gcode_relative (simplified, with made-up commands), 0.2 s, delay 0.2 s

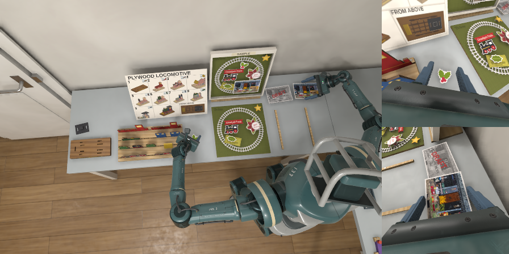R 524 -374 44, 22 67 -71, 95 -30 1, 99. L 482 344 72, 46 -53 -71, -76 -65 -1, 55. Base. Camera 142 474 1398, 28 -9 -96, -34 -94 -1

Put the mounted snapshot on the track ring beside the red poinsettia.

T1 G91 G1 X-16.6 Y43.6 Z4.2 A0.0 B0.0 C0.0 S93.8
